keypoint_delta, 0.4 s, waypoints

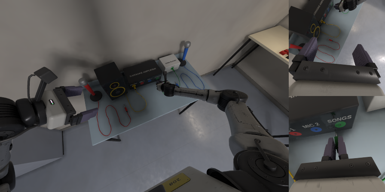R 124 679 456, -27 61 74, 94 0 34, 11. L -202 302 127, 53 67 52, 66 6 -75, 94. Camera 744, 0 90 44, 100 0 0

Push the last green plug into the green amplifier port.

R499502508510500504490500496
